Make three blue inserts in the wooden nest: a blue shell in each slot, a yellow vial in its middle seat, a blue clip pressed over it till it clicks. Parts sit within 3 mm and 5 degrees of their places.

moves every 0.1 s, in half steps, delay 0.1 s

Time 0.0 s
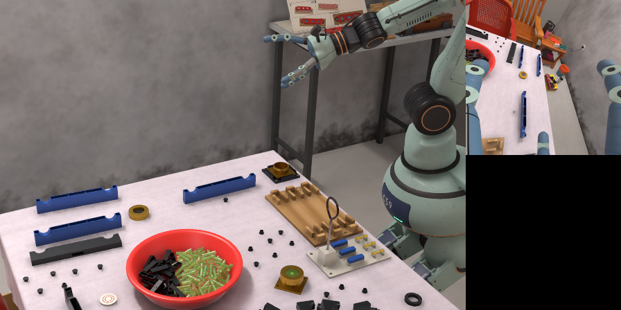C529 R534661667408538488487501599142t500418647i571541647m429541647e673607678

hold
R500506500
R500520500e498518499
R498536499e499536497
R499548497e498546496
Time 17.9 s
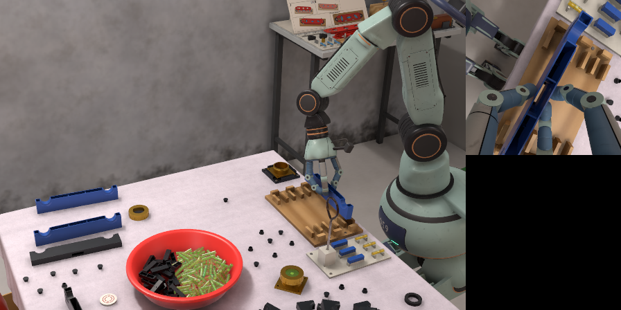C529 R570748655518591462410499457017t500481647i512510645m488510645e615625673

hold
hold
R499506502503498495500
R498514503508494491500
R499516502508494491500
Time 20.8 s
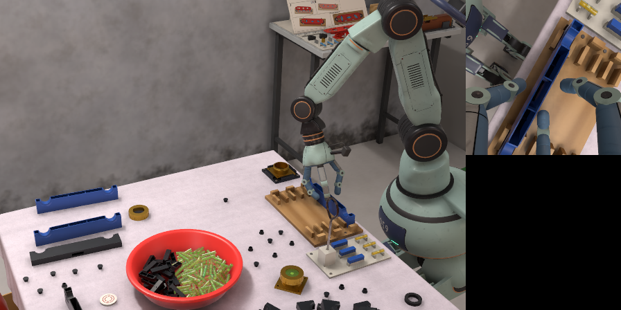C529 R570750656525591466412507453051t500466647i528517646m471517646e610626673

R500462500
R500480500
hold
hold
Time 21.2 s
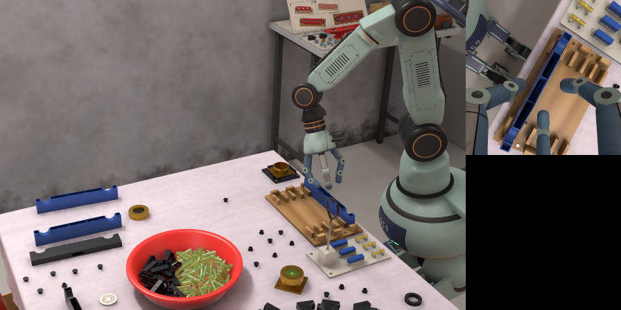C529 R570741656525591466412507453051t500466647i528517646m471517646e617624673

R500500500
hold
B500499500
B499497501
B498495502
B498493502
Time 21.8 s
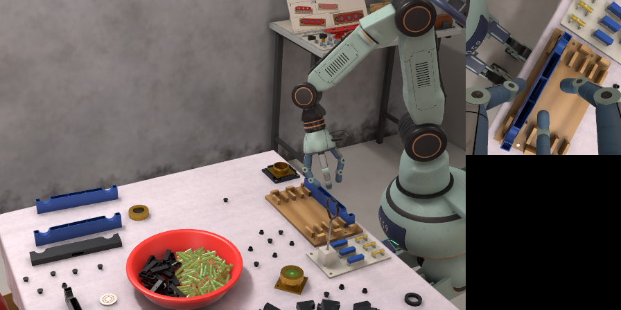C529 R570741656526591466412507453051t500466647i528517646m471517646e617624673

B497491503
B497489504
B496487504
R500500500 B495485504
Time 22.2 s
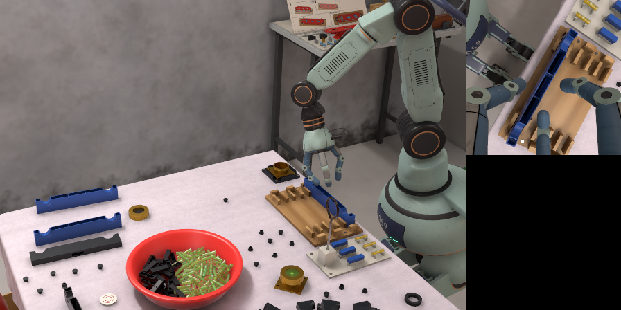C529 R570741660526591467413507452051t500466647i528517646m471517646e617624677

B495483505
B495481506
B494479507
B493477508
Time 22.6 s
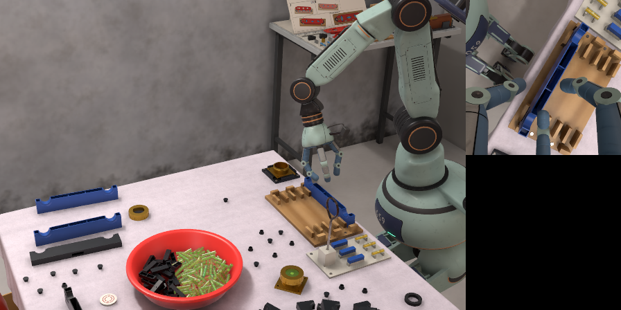C529 R570741666526591467413507450051t500466647i528517646m471517646e617624684

B493475508
B492474508
B492473508
B491471509
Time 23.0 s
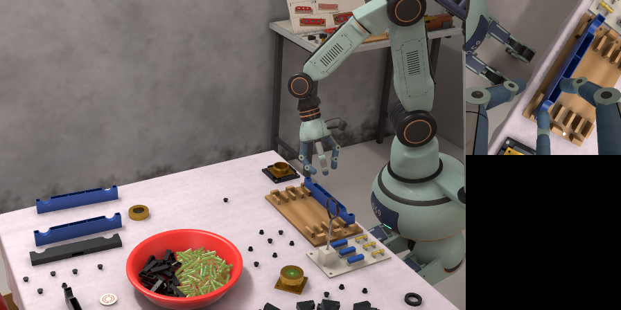C529 R570741676527591468415507448051t500466647i528517646m471517646e616624695

B491470510
B491468511
B490467511
B490465511
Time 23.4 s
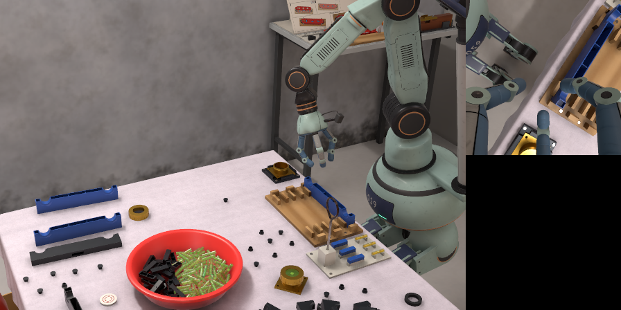C529 R569741687528591468416507446051t500466647i528517646m471517646e614624708

B490464511
B489463511
B489463511
B489462512
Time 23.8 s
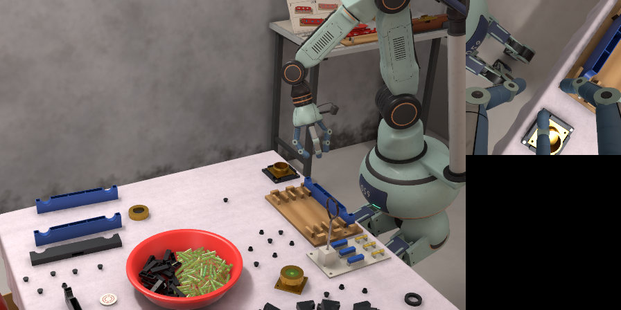C529 R567741701529591469418507443051t500466647i528517646m471517646e612624724

B489462513
B488461513
B488459513
B488459513
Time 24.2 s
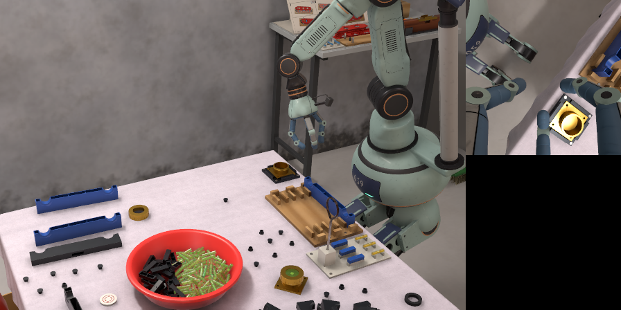C529 R566741716530591471420507440051t500466647i528517646m471517646e609624740

B488459513
B488459513
B488458513
B488459513
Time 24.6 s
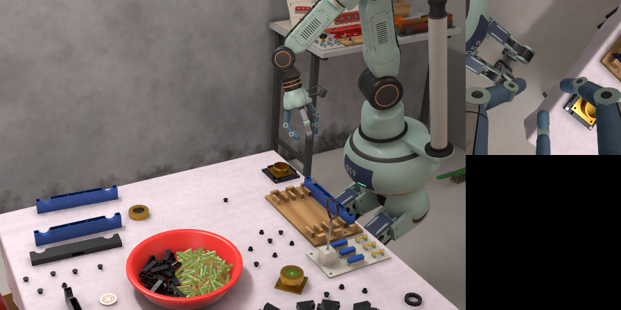C529 R563741732532591472423507437051t500466647i528517646m471517646e606624758

B488460513
B488460513
B489460512
B489460512
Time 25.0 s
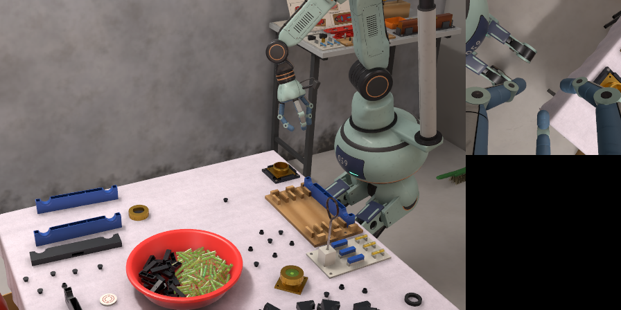C529 R560741748533591473425507434051t500466647i528517646m471517646e601624775

B489460513
B488461513
B489463512
B489463511
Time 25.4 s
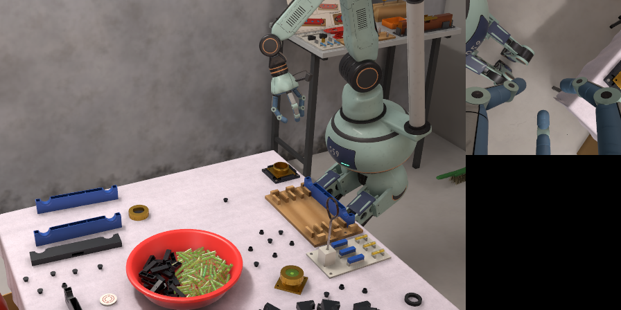C529 R555741763534591474428507431051t500466647i528517646m471517646e596624792

B489464511
B490465511
B490466511
B491467510
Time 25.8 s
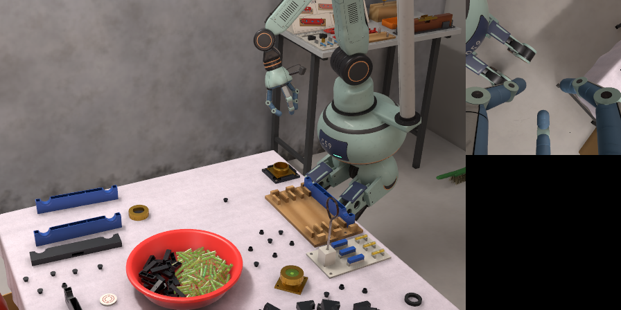C529 R552741777534591475430507429051t500466647i528517646m471517646e591624807

B491469510
B491471510
B491472509
B492473508
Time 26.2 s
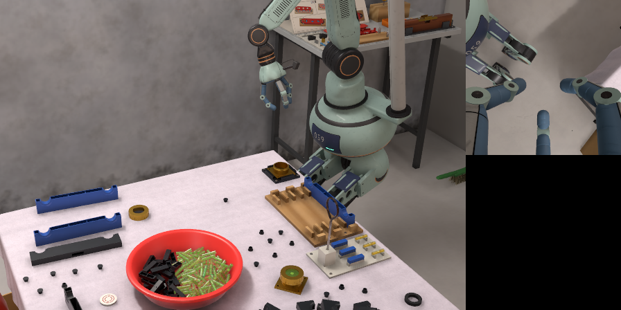C529 R548741788535591476432507427051t500466647i528517646m471517646e586624820

B493475508
B493477508
B494479507
B494480506
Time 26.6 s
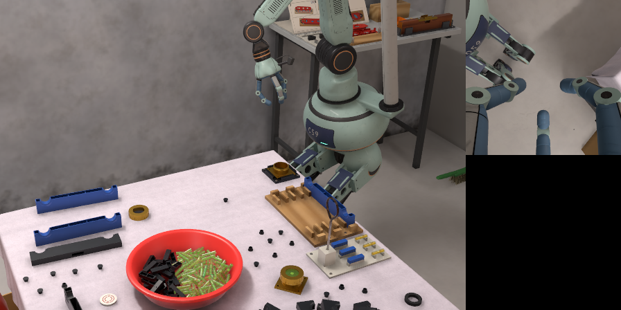C529 R544741798536591477434507425051t500466647i528517646m471517646e582624830

B495482505
B495484505
B496486505
B496488504
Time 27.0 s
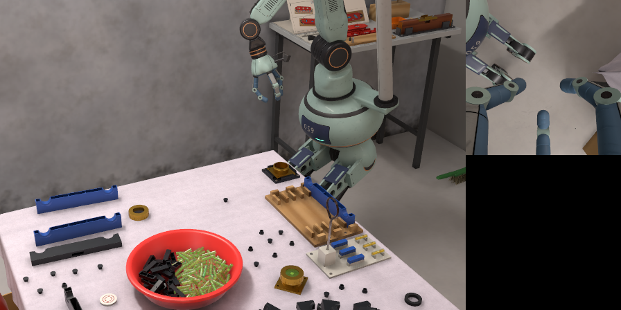C529 R542741805536591478436507424051t500466647i528517646m471517646e579624838

B497490503
B497491503
B498493502
B499496501
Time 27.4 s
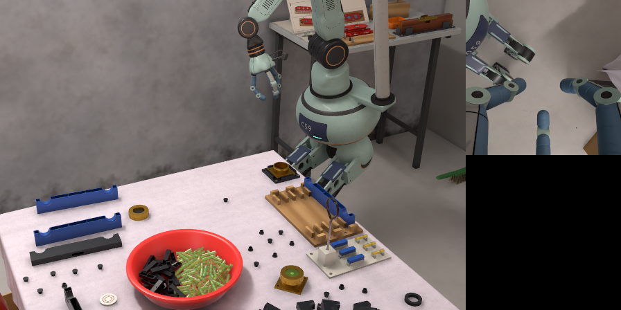C529 R540741809536591478436507423051t500466647i528517646m471517646e577624842

hold
B502499501
B508496503
B516493506
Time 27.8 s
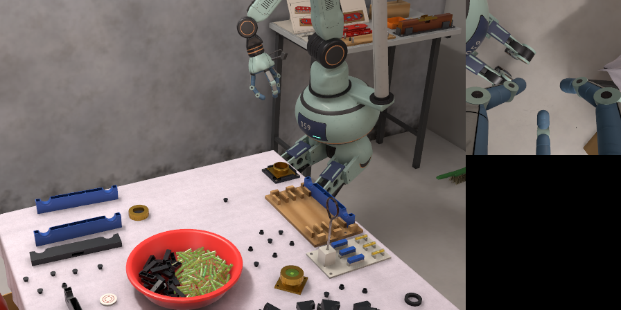C529 R540741809536591478437507423051t500466647i528517646m471517646e576624843

B524490509
B531487511
B538484513
B544482515
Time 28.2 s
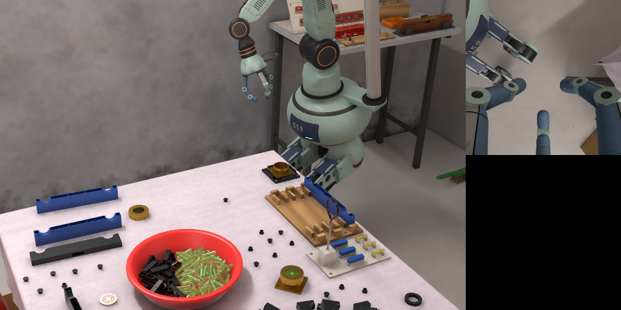C529 R531741805537591479438507421051t500466647i528517646m471517646e567624839

B549480517
B554478519
B557476520
B562475522
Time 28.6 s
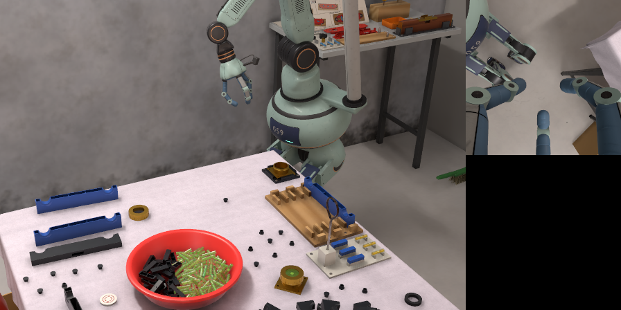C529 R512741794538591481442507419051t500466647i528517646m471517646e546624830

B563475522
B565474523
B566473523
B565473523
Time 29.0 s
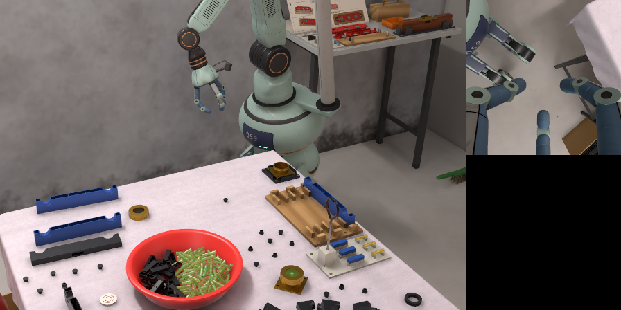C529 R489741779539591484448507415051t500466647i528517646m471517646e520624817

B563474523
B561475522
B559477520
B555478519
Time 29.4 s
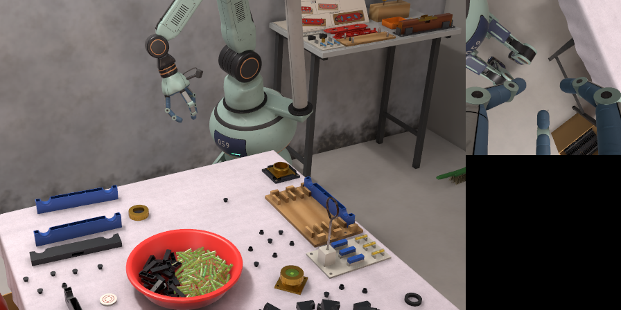C529 R465741762540591487454507411051t500466647i528517646m471517646e495624802

B550479518
B545481516
B539484514
B533487512
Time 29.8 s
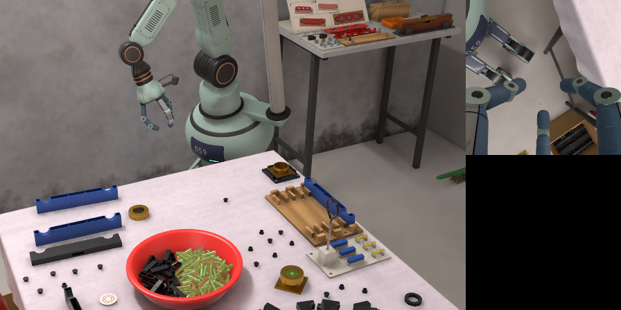C529 R448741747541591489459507409051t500466647i528517646m471517646e475624789

B524490509
B517492506
B510495503
hold
